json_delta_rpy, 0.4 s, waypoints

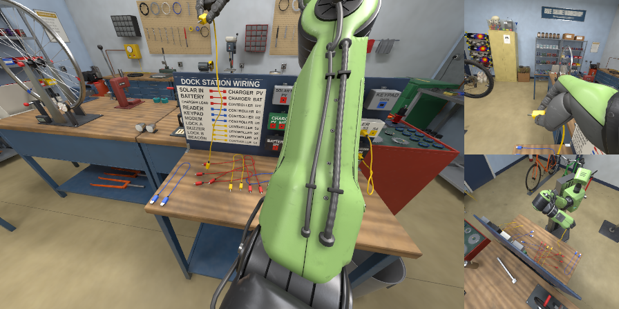R 390 -462 579, 18 55 -82, 97 4 24, 1, tips 14 35 124, 16 58 125, 7 45 63, -10 43 56. Base. Head -60 36. Camera 94 -76 523, 41 -70 -58, -86 -50 0

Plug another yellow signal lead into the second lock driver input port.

{"arm": {"position": {"x": 0.0, "y": 0.0, "z": 0.1}, "rotation": {"roll": 0.0, "pitch": 0.0, "yaw": 0.1}, "grip": 0.00, "thumb": {"thumb_x": 4.8, "thumb_y": 27.0, "thumb_z": -12.0}, "index": {"index_x": 5.3, "index_y": -26.1, "index_z": -12.7}, "middle": {"middle_x": -0.1, "middle_y": -0.6, "middle_z": 0.5}, "ring": {"ring_x": 0.0, "ring_y": 0.1, "ring_z": 0.0}}}
